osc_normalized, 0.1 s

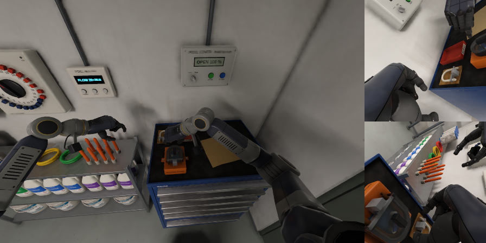R 532 6 146, 42 0 -91, 0 100 0, 22, tips 15 21 125, 15 73 125, 6 44 74, -10 40 66, -21 39 60. L 553 260 200, 35 -16 -92, -56 76 -34, 27, tips 15 -18 124, 15 -76 125, 6 -44 74, -10 -40 67, -21 -39 60. Base. Camera 120 -5 599, 79 -6 -62, -8 -100 0

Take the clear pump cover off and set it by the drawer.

[-0.005, -0.001, -0.021, 0.000, 0.000, 0.000, 0.54, 0.000, 0.000, 0.000, 0.000, 0.000, 0.000, 0.000, 0.000, 0.000, 0.000, 0.000, 0.000, 0.000, 0.000, 0.000, 0.042, -0.012, -0.021, 0.101, -0.042, -0.146, 0.43, 0.000, 0.000, 0.000, 0.000, 0.000, 0.000, 0.000, 0.000, 0.000, 0.000, 0.000, 0.000, 0.000, 0.000, 0.000, 0.000, 0.000, 0.000]
